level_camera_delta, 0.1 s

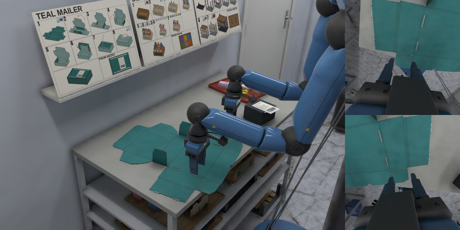R 260 742 1296, -3 100 -6, 42 7 91, 46. L 94 742 979, 4 100 7, 50 -8 86, 46. Base. Camera 840, 0 48 88, 100 0 0

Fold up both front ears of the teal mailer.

R527509492500492499500 L523509481499507500500 B500500500
